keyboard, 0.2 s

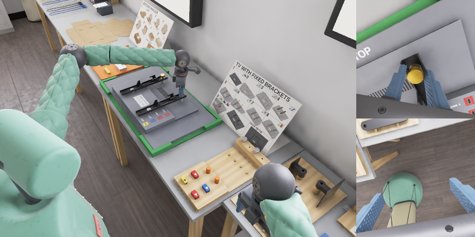R 210 729 335, 0 100 0, 54 0 -84, 110. L 18 927 1164, 0 100 0, -10 0 -99, 31. Camera 1019, 0 69 72, 100 0 0

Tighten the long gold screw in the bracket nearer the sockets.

L> q24
